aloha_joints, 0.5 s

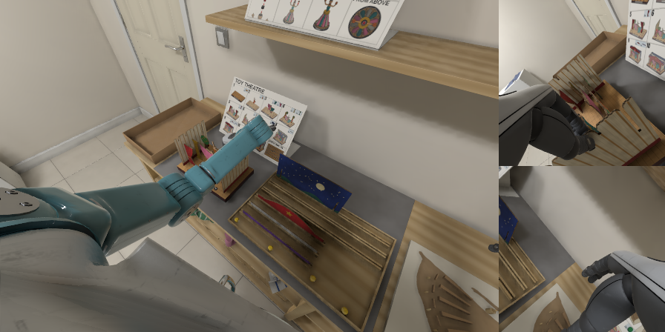R joints 10 26 14 133 31 -105 8, 394 -340 1074, 0 0 -100, 100 0 0, 96, tips 15 -12 123, 21 106 124, 4 106 125. L joints 38 12 -21 71 -19 -102 91, 538 335 935, 5 5 -100, -14 -99 -6, 0, tips 13 -37 125, 17 -51 125, 5 -52 125. Torso joints 427. Base. Head 28 49. Camera 101 36 1480, 58 31 -76, 47 -88 0
[0.656, 0.204, -0.375, 1.243, -0.339, -1.777, 1.584, 0.00, 0.013, -0.037, 0.125, 0.017, -0.051, 0.125, 0.005, -0.052, 0.125, 0.179, 0.457, 0.253, 2.329, 0.538, -1.832, 0.145, 1.00, 0.015, -0.012, 0.123, 0.021, 0.106, 0.124, 0.004, 0.106, 0.125, 0.427, 0.000, 0.000, 0.000, 0.492, 0.859]

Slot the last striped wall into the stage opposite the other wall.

[0.659, 0.203, -0.374, 1.244, -0.338, -1.781, 1.581, 0.07, 0.014, -0.033, 0.124, 0.016, -0.055, 0.125, 0.005, -0.056, 0.125, 0.180, 0.457, 0.254, 2.329, 0.539, -1.833, 0.145, 1.00, 0.015, -0.012, 0.123, 0.021, 0.106, 0.124, 0.004, 0.106, 0.125, 0.427, 0.000, 0.000, 0.000, 0.492, 0.859]
